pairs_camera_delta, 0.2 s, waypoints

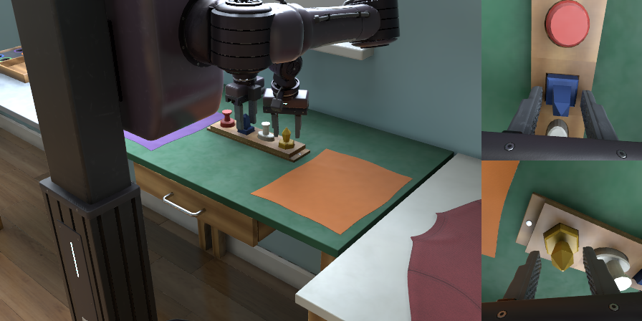R 121 -75 1459, 8 77 64, -98 -7 21, 45. L 15 -107 1550, 3 88 47, 68 -37 64, 42. Base. Camera 1430, -4 -88 -47

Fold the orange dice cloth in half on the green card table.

R: position x=-1 y=-34 z=-18 rotation rx=+0.0 ry=-0.3 rz=-0.1 | L: position x=+4 y=-7 z=-10 | base forward=+0 left=+0 turn_left=+0.0
